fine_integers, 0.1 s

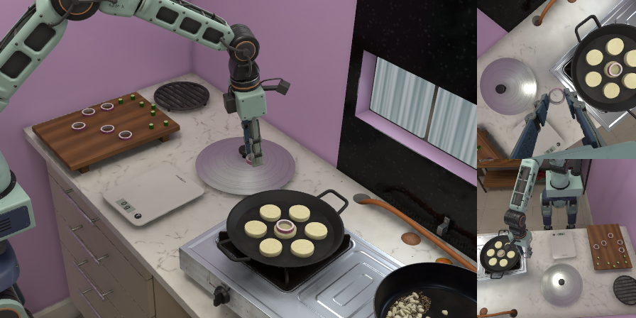R 590 -226 214, 12 -4 -99, -36 -93 -1, 39. Base. Camera -231 -1235 1101, 50 65 -57, 80 -60 2
58999,-22638,21362,30626,-5756,2023,3869,0,0,0

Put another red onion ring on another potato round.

59271,-28180,21352,30197,-7257,2139,3857,-5,10,0
